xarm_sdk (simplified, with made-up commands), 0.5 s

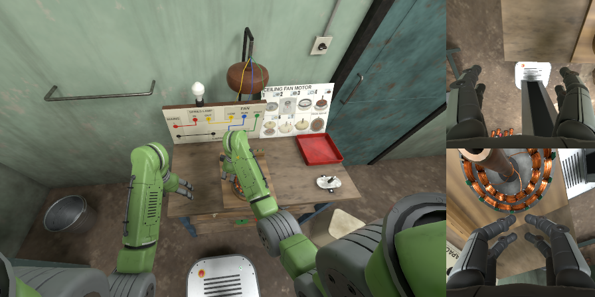R 487 -82 103, 2 4 -100, -89 45 0, 13, tips 18 -15 147, 18 15 147, -18 14 147, -18 -15 147. L 381 160 187, 0 0 -100, 0 -100 0, 126, tips 18 74 147, 18 -74 147, -18 -74 147, -18 74 147. Base. Camera 106 -7 829, 59 -6 -80, -11 -99 0
right.set_servo_cartesian([487.0, -81.7, 103.3, 180.0, 2.6, -116.6])
right.set_gripper_position(90)
right.move_thumb(18.2, -14.6, 146.8)
right.move_index(18.4, 14.8, 147.0)
right.move_middle(-18.4, 14.3, 146.8)
right.move_ring(-18.4, -14.6, 146.8)
left.set_servo_cartesian([380.8, 159.6, 187.5, -180.0, 0.1, 0.0])
left.set_gripper_position(850)
left.move_thumb(18.4, 74.0, 146.6)
left.move_index(18.4, -74.1, 146.5)
left.move_middle(-18.4, -74.1, 146.5)
left.move_ring(-18.4, 74.1, 146.5)
base.move(0.0, 0.0, 0.0)

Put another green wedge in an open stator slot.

right.set_servo_cartesian([591.1, -113.2, 103.2, 180.2, 1.8, -101.3])
right.set_gripper_position(89)
right.move_thumb(18.2, -14.7, 146.8)
right.move_index(18.4, 14.1, 147.4)
right.move_middle(-18.4, 14.4, 147.0)
right.move_ring(-18.4, -14.8, 146.8)
left.set_servo_cartesian([380.9, 159.6, 187.2, -180.0, 0.2, 0.0])
